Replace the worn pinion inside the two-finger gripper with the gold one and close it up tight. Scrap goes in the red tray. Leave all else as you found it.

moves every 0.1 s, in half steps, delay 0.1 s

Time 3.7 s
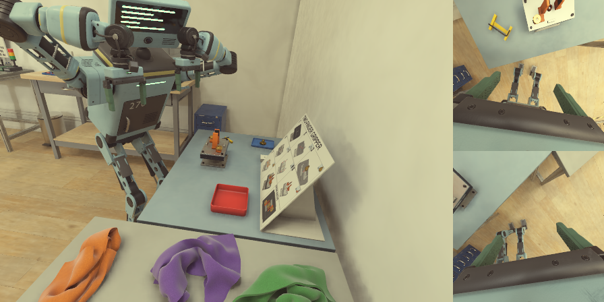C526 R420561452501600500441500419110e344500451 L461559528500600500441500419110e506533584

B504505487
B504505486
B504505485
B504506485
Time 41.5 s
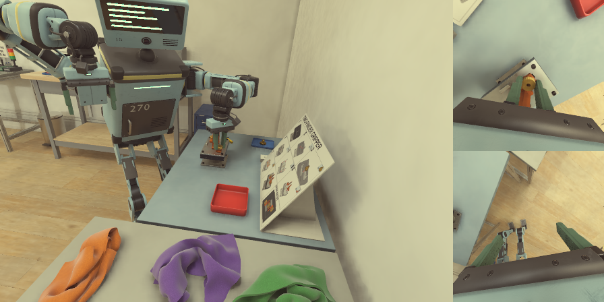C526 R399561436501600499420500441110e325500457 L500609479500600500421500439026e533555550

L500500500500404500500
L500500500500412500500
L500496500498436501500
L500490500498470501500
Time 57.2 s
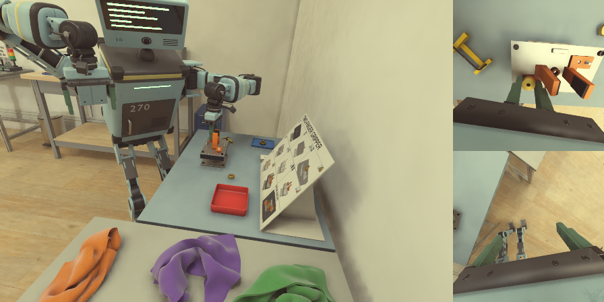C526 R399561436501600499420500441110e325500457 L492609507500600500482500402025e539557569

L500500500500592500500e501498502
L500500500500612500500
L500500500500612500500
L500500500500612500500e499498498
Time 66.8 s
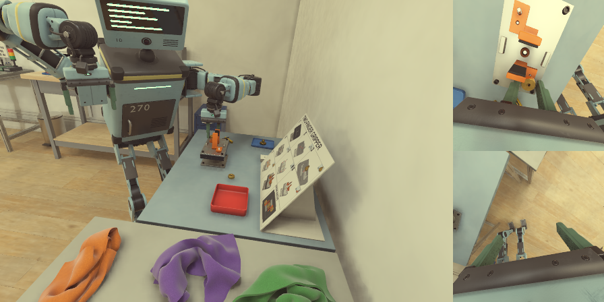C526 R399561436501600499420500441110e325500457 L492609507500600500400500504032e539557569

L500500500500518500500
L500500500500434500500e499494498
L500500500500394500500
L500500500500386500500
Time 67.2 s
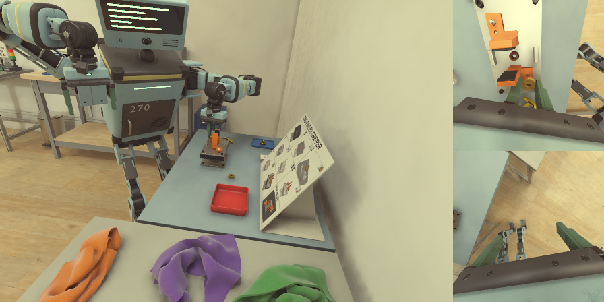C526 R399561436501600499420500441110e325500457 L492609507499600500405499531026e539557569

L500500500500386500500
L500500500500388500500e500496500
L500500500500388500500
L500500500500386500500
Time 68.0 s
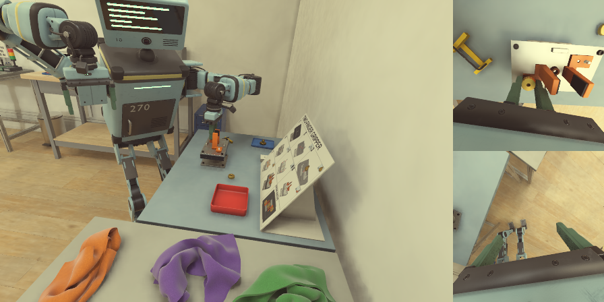C526 R399561436501600499420500441110e325500457 L492609507500600500482500402026e539557569

L500500500500592500500
L500500500500612500500e500498500
L500502500500614500500
L500500500500612500500
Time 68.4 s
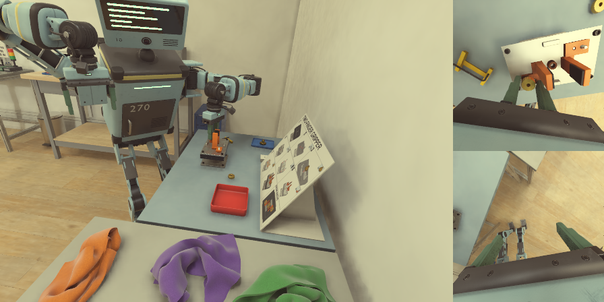C526 R399561436500600499420500441110e325500457 L492609507500600500447500415032e539557569

L500500500500614500500e500498500
L501500502499614498500
L500500500499614498500
L500500500502614499500
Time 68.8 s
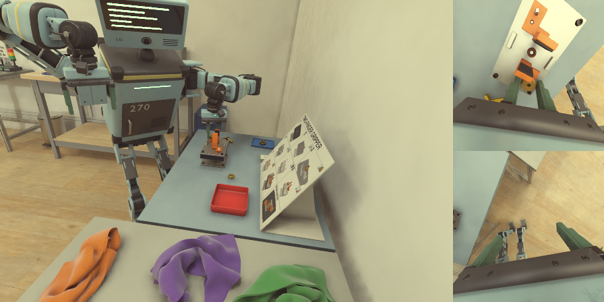C526 R399561436501600499420500441110e325500457 L492609507500600500400500494032e539557569

L500500500502598499485e500496497
L500500500500520500500
L500500500500434500500
L500500500500394500500
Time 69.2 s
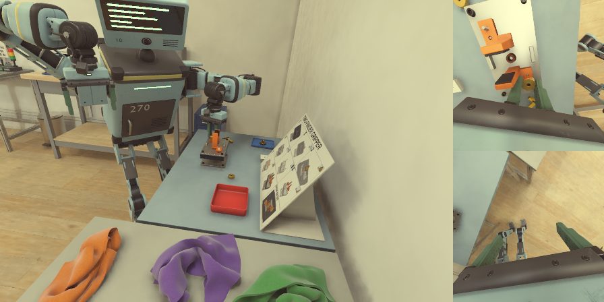C526 R399561436500600499420500441110e325500457 L492609507500600500415500552024e539557569

L500500500500386500500e500496500
L500500500500386500490
L500500500500386500500
L500500500500386500500e501498502
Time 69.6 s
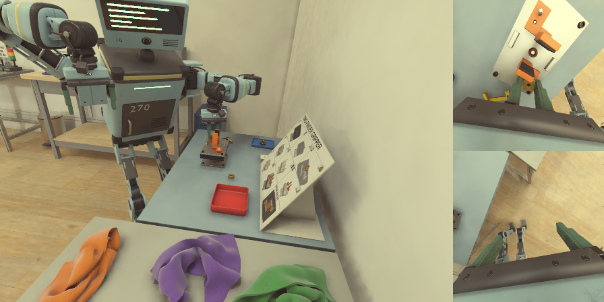C526 R399561436501600499420500441110e325500457 L492609507500600500405500468024e539557569

L500500500500386500500
L500500500500386500500
L500500500500386500500e500496500
L500500500500438500510
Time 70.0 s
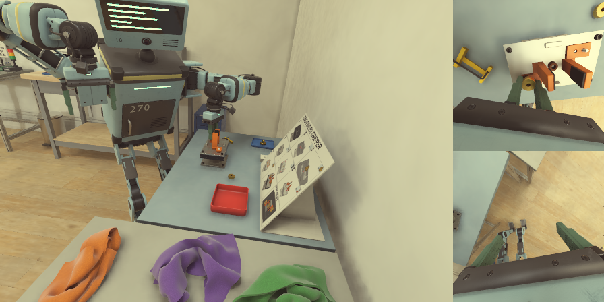C526 R399561436500600499420500441110e325500457 L492609507500600500452500412024e539557569

L500500500500528500508
L500500500500592500500
L500500500500612500500
L500500500500614500500e500496500
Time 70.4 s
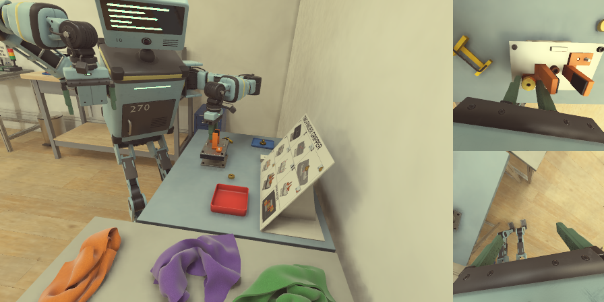C526 R399561436501600499420500441110e325500457 L492609507500600500457500410032e539557569

L501500502500612500500
L502500499500614500500
L500500500500614500500
L500500500499614498500e499496498
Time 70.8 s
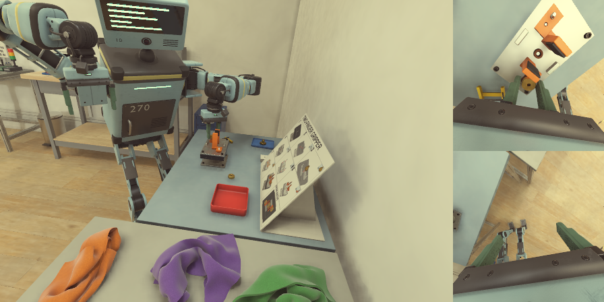C526 R399561436501600499420500441110e325500457 L492609507499600500404499473032e539557569

L500500500499612498500
L500500500502598499485
L500500500502518499500
L500500500500434500500e500496500
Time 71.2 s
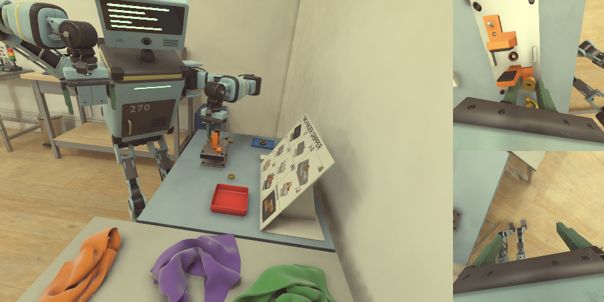C526 R399561436501600499420500441110e325500457 L492609507500600500414500551031e539557569

L500500500500394500500
L500500500500386500500
L500500500500386500500e501498502
L500500500500386500500
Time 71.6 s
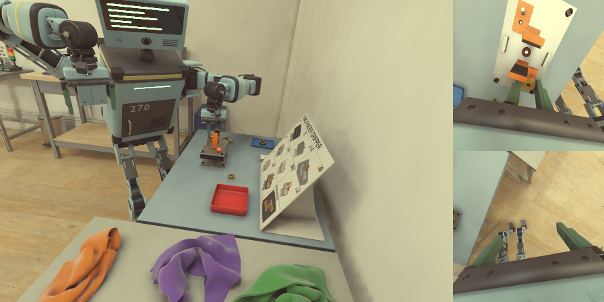C526 R399561436501600499420500441110e325500457 L492609507500600500400500500026e539557569

L500500500500386500500
L500500500500386500500e500498500
L500500500498390501500
L500500500500396500500
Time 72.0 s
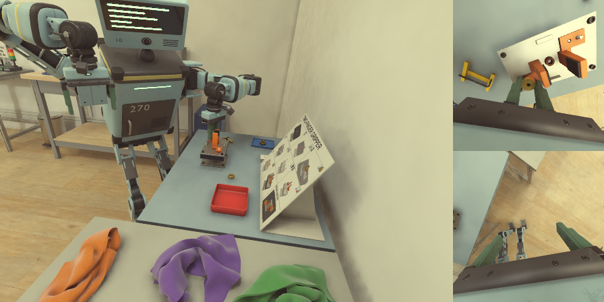C526 R399561436501600499420500441110e325500457 L492609507500600500443500418026e539557569

L500500500500426500500
L500500500500466500500
hold
hold
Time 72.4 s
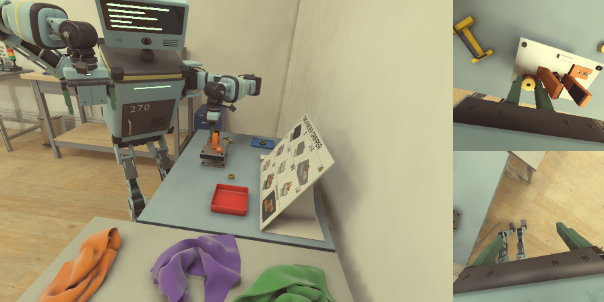C526 R399561436501600499420500441110e325500457 L492609507500600500493500400026e539557569

L500500500500548500510e500494500
L500500500500596500506
L500500500500614500500
L500500500500616500500e501500502
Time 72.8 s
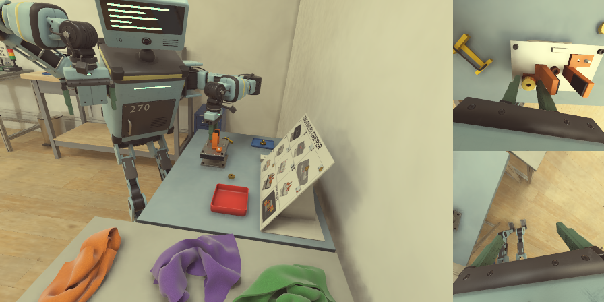C526 R399561436501600499420500441110e325500457 L492609507500600500460500409032e539557569

L500500500500616500500
L500500500500614500500
L502500499500616500500e500498500
L500502500500616500500
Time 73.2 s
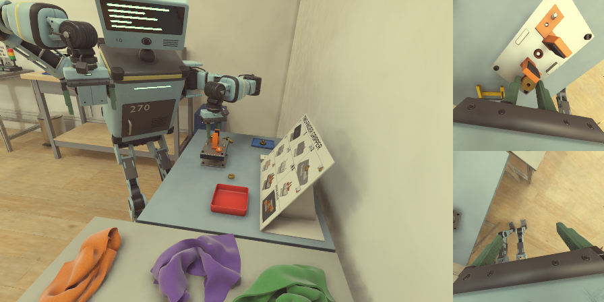C526 R399561436501600499420500441110e325500457 L492609507500600500404500471032e539557569

L500500500500616500500
L500500500500600500485
L500500500500520500500e500496500
L500500500500434500500
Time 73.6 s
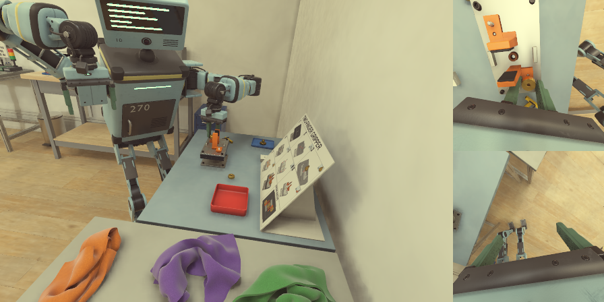C526 R399561436501600499420500441110e325500457 L492609507500600500410500544031e539558569

L500500500500394500500
L500500500500386500500e500496500
L500500500500386500490
L500500500500386500500
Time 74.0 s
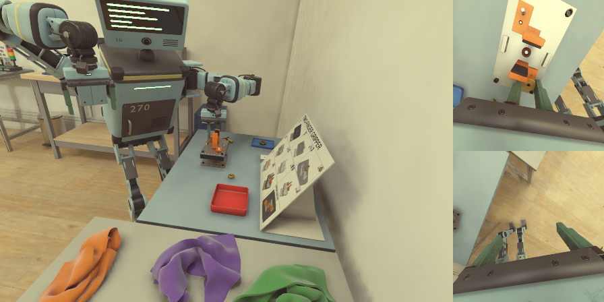C526 R399561436500600499420500441110e325500457 L492609507500600500401500489024e539557569

L500500500500386500500
L501500502500388500500e500496503
L501500502500386500500
L500500500500386500500
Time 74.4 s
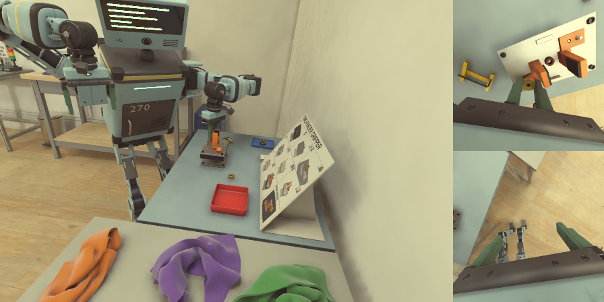C526 R399561436501600499420500441110e325500457 L492609507500600500443500418024e539557569

L499500498500434500510
L502500499500520500508e501494502
L500500500500580500500
L500500500500600500500
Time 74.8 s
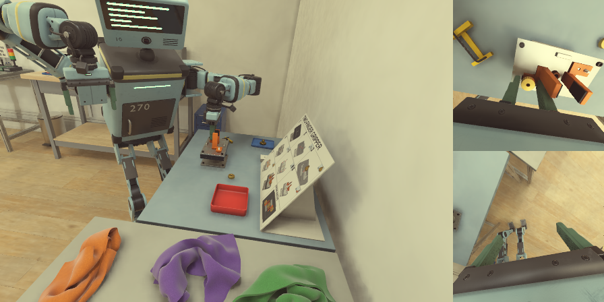C526 R399561436500600499420500441110e325499457 L492609507500600500480500402032e539557569

L500500500500602500500
L500500500500600500500e500498500
L500500500500602500500
L500500500500602500500
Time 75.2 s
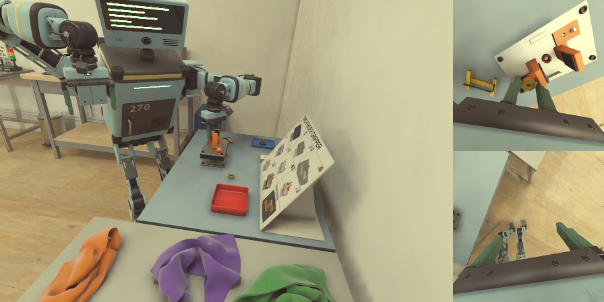C526 R399561436501600499420500441110e325500457 L492609507500600500424500435032e539557569

L500500500500600500500
L500500500500600500500e500496500
L500500500500556500485
L500500500500474500500
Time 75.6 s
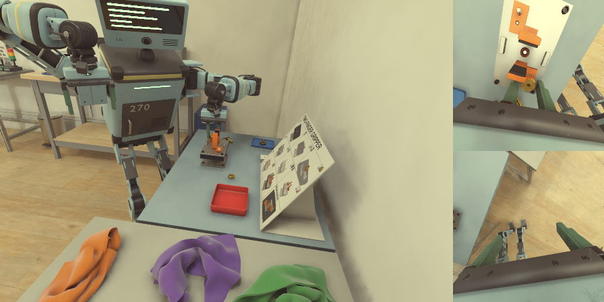C526 R399561436501600499420500441110e325500457 L492609507499600500401499515032e539557569

L500500500500418500500
L500500500500402500500
L500500500500400500500e500494500
L500500500500398500500
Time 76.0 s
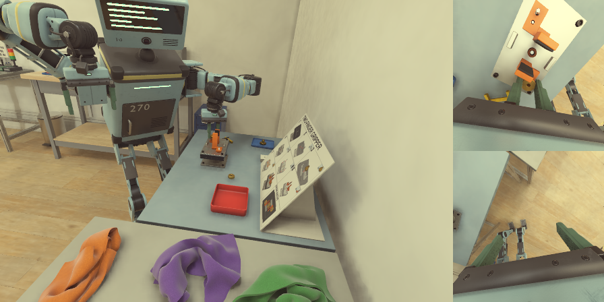C526 R399561436501600499420500441110e325500457 L492609507500600500404499473024e539557569

L500500500500398500490
L500500500500400500500
L500500500500406500500
L500500500500412500500e501494502
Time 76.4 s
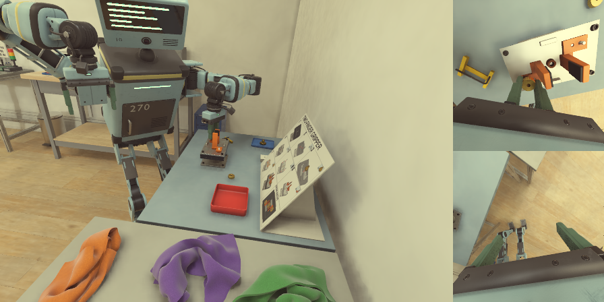C526 R399561436500600499420500441110e325500457 L492609507500600500449500414024e539557569

L500496500500436500500
L500492500500470500500
L500490500
hold
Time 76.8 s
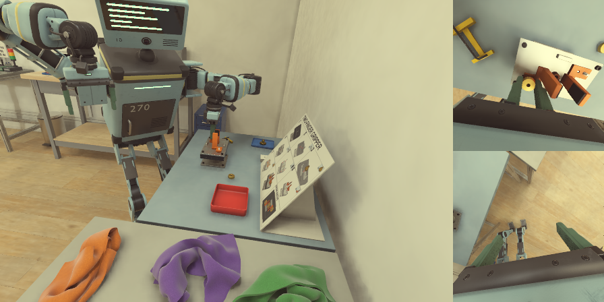C526 R399561436501600499420500441110e325500457 L492608507500600500493500400024e539556569

L500498500
hold
hold
L500472500500508500500
L505446503500518500500
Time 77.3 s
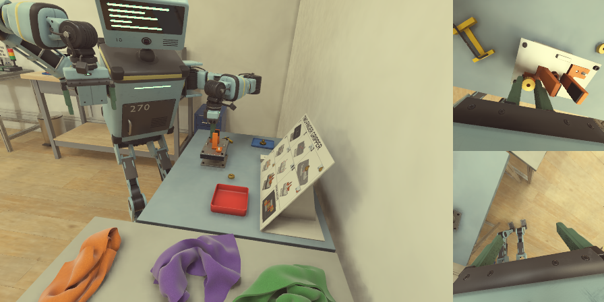C526 R399561436501600499420500441110e325500457 L492607507500600500493500400024e539556569

L530442512500534500500
L556454522500548500500
L575488530500548500500
L584522535500544500500
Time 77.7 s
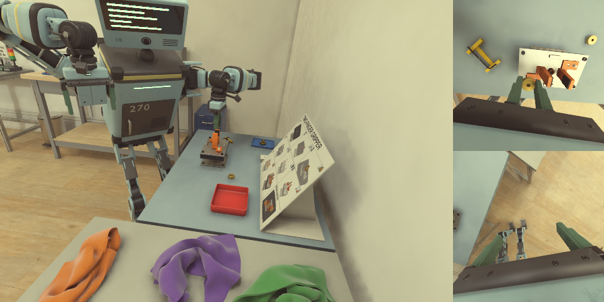C526 R399561436501600499420500441110e325500457 L498596509500600500470500405024e540552575

L588540537500540500500e502518576
L588542537502538499500e499516572
L588542537502538499500e496512565
L586546534499538498500
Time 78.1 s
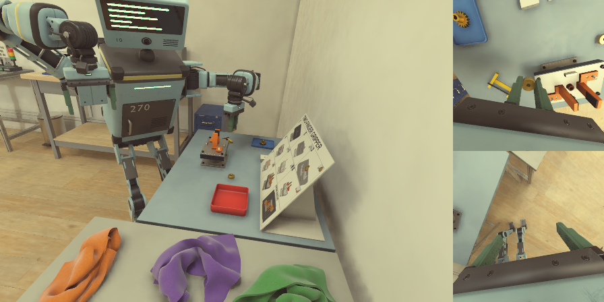C526 R399561436501600499420500441110e325500457 L517603517500600500442500419024e540556591

L579554531499538498500
L568566527500540500500
L548574518500540500500
L526576510500534497500
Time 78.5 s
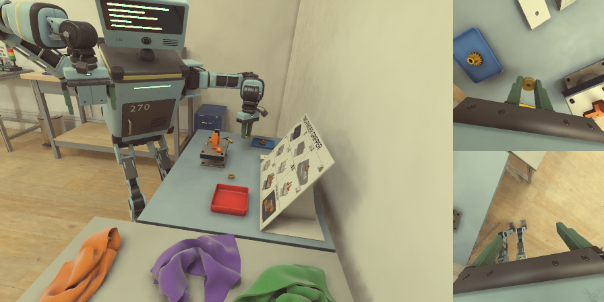C526 R399561436501600499420500441110e325500457 L534615524499600500421499439024e539559602

L511560504500524497500
L503542500500514500500
L500528500
L500522500500502500500
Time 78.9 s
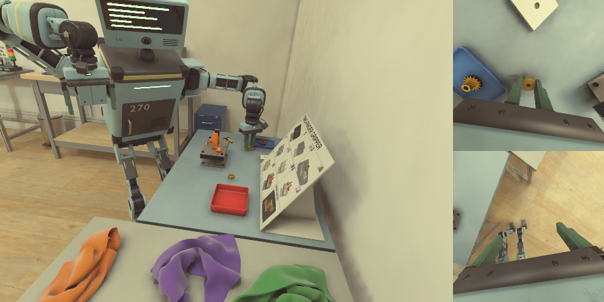C526 R399561436501600499420500441110e325500457 L538628525500600500411500454024e538563602

L499514498
hold
L500502500
hold
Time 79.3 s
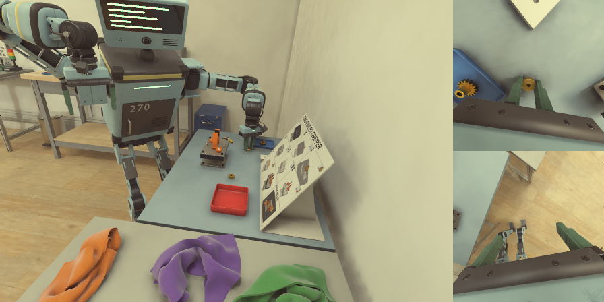C526 R399561436501600499420500441110e325500457 L538632525500600500410500456024e538564602

L500502500500500500516
hold
hold
hold
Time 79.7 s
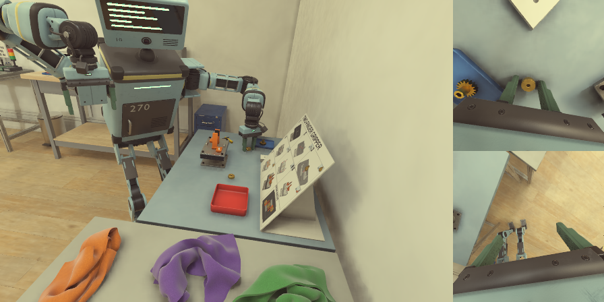C526 R399561436500600499420500441110e325500457 L538632525500600500410500456040e538564602

L500494500
L500470500500504500500
L499440498500508500500
L488416492500514500500e503472500
L478404482500520500496e505468483
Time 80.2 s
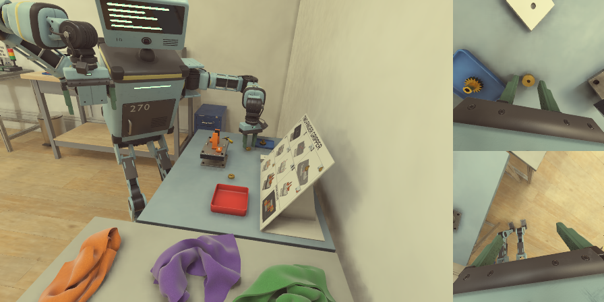C526 R399561436500600499420500441110e325500457 L538628525500600500409500458040e538562602

L460410466500524500500
L446424451500524500500
L435440442501522502500
L427448435500522500500
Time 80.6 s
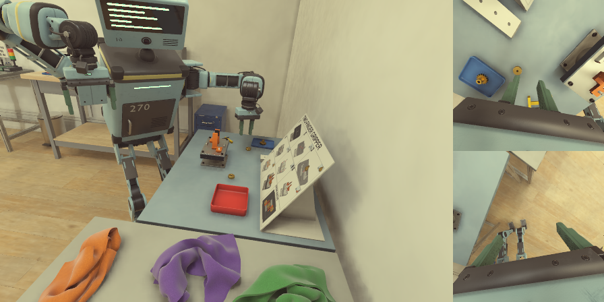C526 R399561436500600499420500441110e325500457 L530606518500600500403500474036e540557595

L425454432500520500500e500478410
L426454434500520500500e493470408
L425452435500522500500
L425456435500522500500
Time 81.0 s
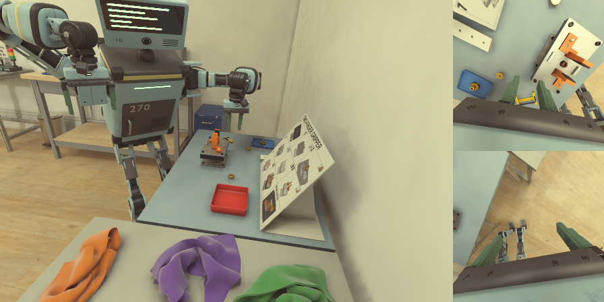C526 R399561436500600499420500441110e325500457 L516597506500600500401500488036e540552576

L427466435500522500500
L433476439500522500500
L455508459498520501500
L478534482498514501500e495510484
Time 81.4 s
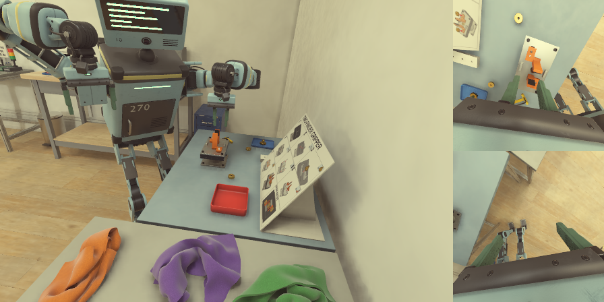C526 R399561436500600499420500441110e325500457 L500588491501600500400501505036e535548557

L495530497500508500500
L500510500
hold
hold
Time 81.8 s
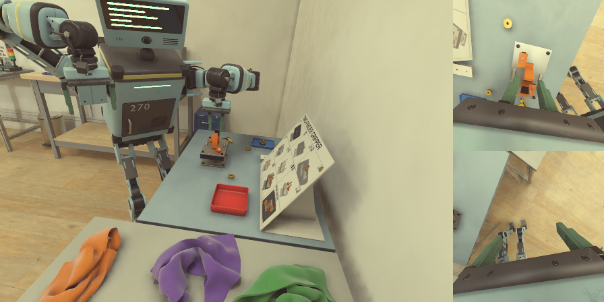C526 R399561436500600499420500440110e325499457 L495592488500600500401500514036e534549554

L500520500
L500540500500498500500
L500546500
L500538500
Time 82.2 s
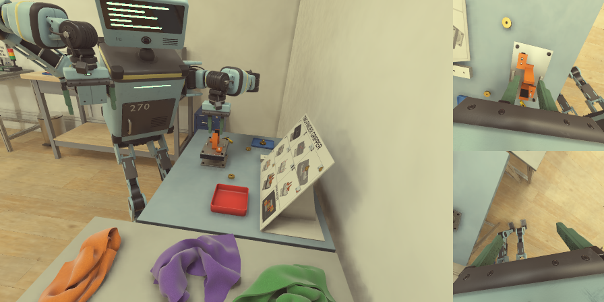C526 R399561436501600499420500441110e325499457 L495597488500600500401500513036e534551554

L500524500
hold
hold
L500500500498500501474
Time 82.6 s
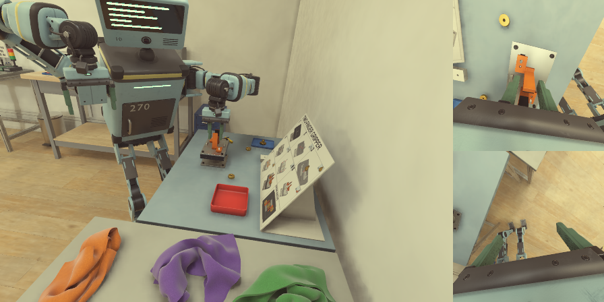C526 R399561436501600499420500441110e325499457 L495602488500600500401500513036e534554554

hold
hold
hold
L500498500
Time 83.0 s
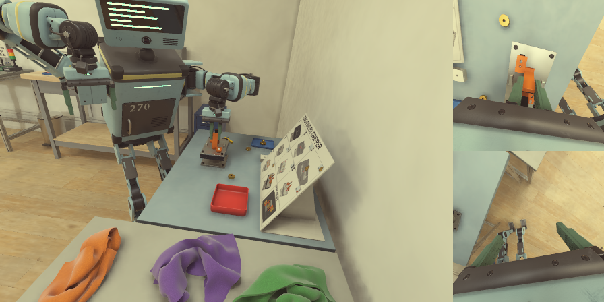C526 R399561436501600499420500441110e325499457 L495602488500600499401500513021e535554555

L500486500
L500472500
L499464498
L499464493
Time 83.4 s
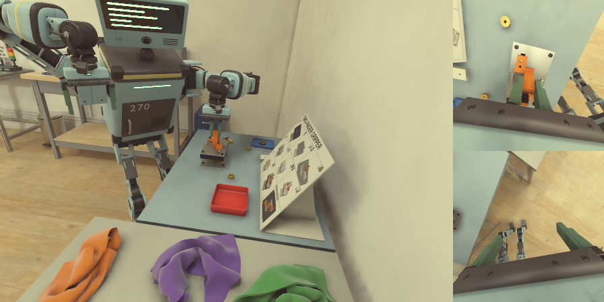C526 R399561436501600499420500441110e325499457 L495598488500600499401500513021e534553555

L495472468
L488484438
L484504413e462492428
L484524403e455502421
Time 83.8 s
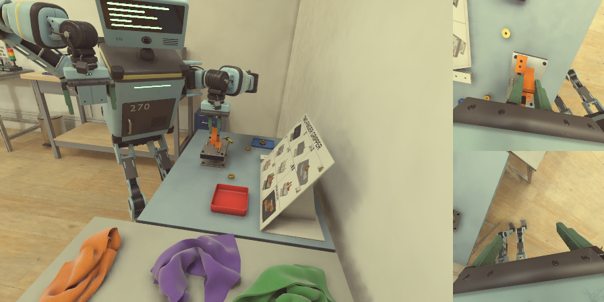C526 R399561436500600499420500441110e325499457 L494593478500600500401500513021e531550548

L486550416500500500500e459518436
L490574436
L496590463
L499592486
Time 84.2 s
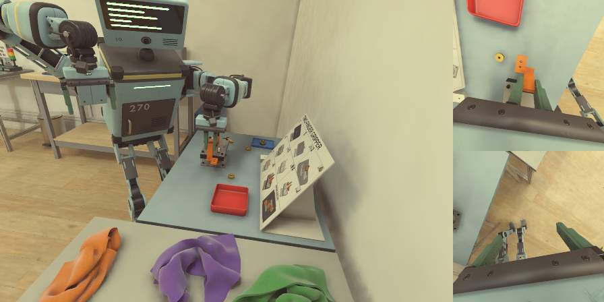C526 R399561436501600499420500441110e325499457 L491606462499600501401499513021e523554534

L500570497
L500548500
L500532500
L498526501
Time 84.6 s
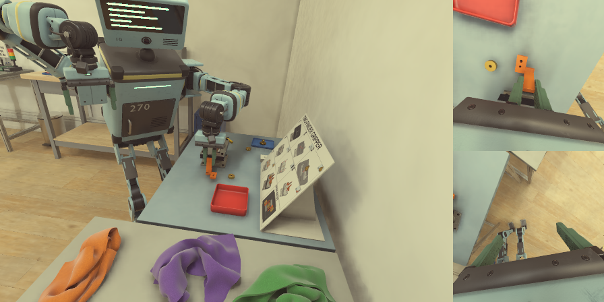C526 R399561436500600499420500441110e325499457 L491619461500600500401500513021e521562532

L501514502
L501504502
L500502500
hold
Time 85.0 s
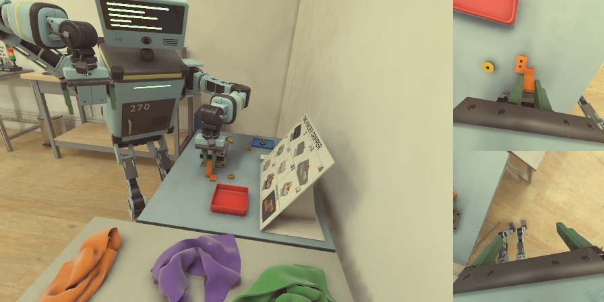C526 R399561436501600499420500441110e325499457 L491622461500600500401500513021e521564533

L500502500500500500515
hold
hold
hold
L500496500
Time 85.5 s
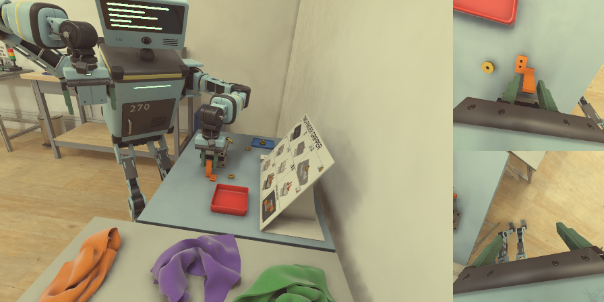C526 R399561436501600499420500441110e325499457 L491622461500600500401500513036e521564533

L498472501e503482500
L499446506e506466501
L504430527e518462519
L509426552e530464540
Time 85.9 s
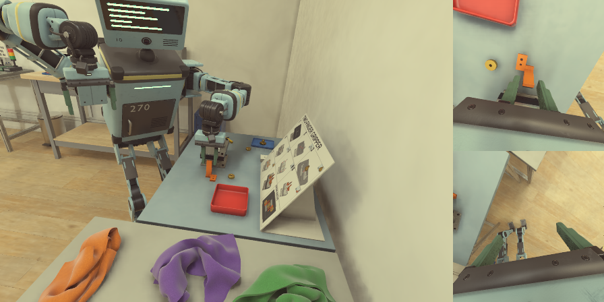C526 R399561436500600499420500441110e325500457 L491616462500600500401500513036e522560533

L514432571e538466557
L514444581
L513450587
L515448588
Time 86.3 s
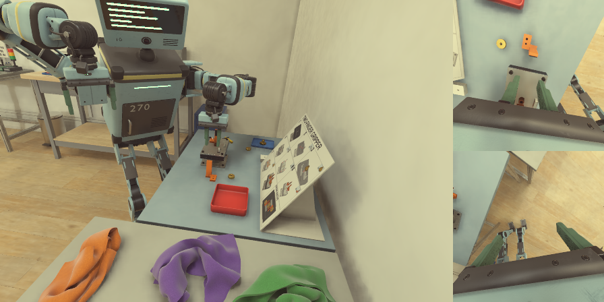C526 R399561436501600499420500441110e325500457 L493602475500600499401500513036e530553544

L513450587
L512454582
L509484559
L505514535
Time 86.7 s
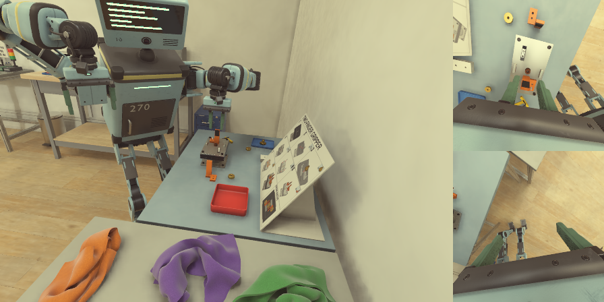C526 R399561436501600499420500441110e325500457 L496591494500600499401500513036e536549560

L503518516
hold
hold
hold
